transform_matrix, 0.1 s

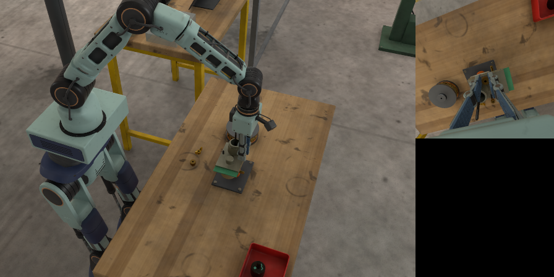R 549 106 156, 0 0 -100, -4 -100 0, 20. Base. Camera 788 -823 1185, -26 65 -71, 93 37 0
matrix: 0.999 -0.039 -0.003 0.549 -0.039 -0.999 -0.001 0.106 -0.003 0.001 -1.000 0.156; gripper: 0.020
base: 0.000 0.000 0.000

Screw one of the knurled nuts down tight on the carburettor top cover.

matrix: 0.880 -0.475 -0.003 0.548 -0.475 -0.880 0.001 0.104 -0.003 0.001 -1.000 0.153; gripper: 0.014
